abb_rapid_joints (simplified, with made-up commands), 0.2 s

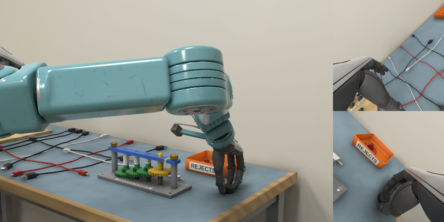R joints 116 58 -121 95 65 -42 53, 611 -343 17, 1 0 -100, 100 0 1, 30, tips 15 25 124, 24 69 125, 6 71 125. L joints 78 63 -32 129 72 -105 51, 459 293 205, 0 0 -100, -100 0 0, 96, tips 15 12 123, 21 -106 124, 4 -106 125. Torso joints 226. Base. Camera -269 -860 375, 77 61 -17, 62 -78 -1
T_ROB_R: MoveAbsJ [115.6,57.7,-121.4,95.2,65.1,-41.9,52.6], v10, fine, tool0;
T_ROB_R: g_MoveTo 30.3;
T_ROB_R: Set_thumb [15.2,24.7,124.4];
T_ROB_R: Set_index [23.9,69.3,125.3];
T_ROB_R: Set_middle [6.5,70.7,124.9];
T_ROB_L: MoveAbsJ [78.1,63.1,-32.5,129.5,71.7,-104.6,51.3], v10, fine, tool0;
T_ROB_L: g_MoveTo 96.0;
T_ROB_L: Set_thumb [15.2,12.0,123.1];
T_ROB_L: Set_index [21.2,-105.7,124.2];
T_ROB_L: Set_middle [4.1,-106.2,125.3];
Set_torso [225.8];
Set_base [0.0,0.0,0.0];

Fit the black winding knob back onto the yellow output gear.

T_ROB_R: MoveAbsJ [115.6,57.7,-121.4,95.1,65.1,-41.9,52.5], v10, fine, tool0;
T_ROB_R: g_MoveTo 22.8;
T_ROB_R: Set_thumb [15.2,28.7,124.4];
T_ROB_R: Set_index [23.9,64.3,125.3];
T_ROB_R: Set_middle [6.5,66.7,124.8];
Set_base [0.1,0.0,0.0];
